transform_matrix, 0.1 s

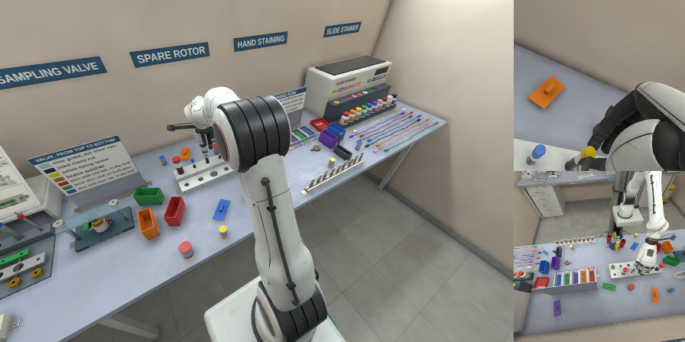R 748 -68 124, 0 0 -100, 94 -35 0, 18, tips 31 50 178, 31 84 176, 6 95 178, -14 57 94, -31 55 84. Base. Head -32 45. Camera 11 113 702, 60 -37 -70, -52 -85 0
matrix: 0.347 0.938 -0.002 0.748 0.938 -0.347 0.001 -0.068 0.001 -0.003 -1.000 0.124; gripper: 0.018; thumb: 0.031 0.050 0.178; index: 0.031 0.084 0.176; middle: 0.006 0.095 0.178; ring: -0.014 0.057 0.094; little: -0.031 0.055 0.084
base: 0.000 0.000 0.000
head: -0.551 0.781

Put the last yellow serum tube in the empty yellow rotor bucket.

matrix: 0.347 0.938 -0.001 0.748 0.938 -0.347 0.001 -0.068 0.001 -0.001 -1.000 0.144; gripper: 0.003; thumb: 0.032 0.061 0.175; index: 0.030 0.077 0.174; little: -0.030 0.056 0.084
